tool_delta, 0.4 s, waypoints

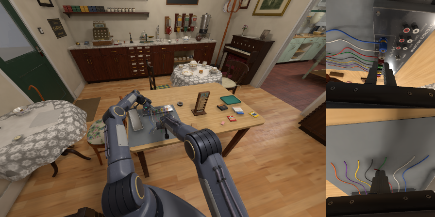R -3 668 544, -12 87 49, -97 0 -24, 0. L -83 649 733, 61 78 15, -23 0 97, 13. Camera 1457, 0 66 75, 100 0 0

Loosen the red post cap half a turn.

R500500500500500500503 L500500500498500498488
